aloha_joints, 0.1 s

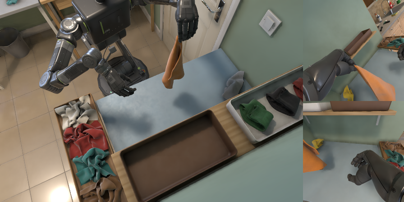R joints 88 50 -50 114 -116 82 -92, 553 -155 230, 20 57 -79, 95 -32 1, 34, tips 15 22 124, 21 71 125, 4 71 125, -13 72 122, -28 74 110. L joints 119 18 -45 61 74 -84 6, 615 69 462, 31 -23 -92, -73 56 -39, 0, tips 13 -47 124, 17 -59 127, 4 -49 125, -12 -47 121, -28 -49 109. Torso joints 190. Base. Camera 971 -322 1043, -33 22 -92, 60 80 -3
[2.069, 0.308, -0.792, 1.067, 1.288, -1.460, 0.107, 0.00, 0.013, -0.047, 0.124, 0.017, -0.059, 0.127, 0.004, -0.049, 0.125, -0.012, -0.047, 0.121, -0.028, -0.049, 0.109, 1.534, 0.864, -0.865, 1.981, -2.027, 1.428, -1.613, 0.35, 0.015, 0.022, 0.124, 0.021, 0.071, 0.125, 0.004, 0.071, 0.125, -0.013, 0.072, 0.122, -0.028, 0.074, 0.110, 0.190, 0.000, 0.000, 0.000]

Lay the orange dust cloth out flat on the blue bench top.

[2.077, 0.298, -0.776, 1.031, 1.322, -1.475, 0.053, 0.00, 0.019, -0.078, 0.109, 0.019, -0.038, 0.119, 0.005, -0.043, 0.121, -0.012, -0.048, 0.122, -0.028, -0.050, 0.109, 1.523, 0.843, -0.856, 1.987, -2.061, 1.402, -1.549, 0.35, 0.015, 0.022, 0.124, 0.021, 0.071, 0.125, 0.004, 0.071, 0.125, -0.012, 0.072, 0.122, -0.028, 0.074, 0.110, 0.190, 0.000, 0.000, 0.000]
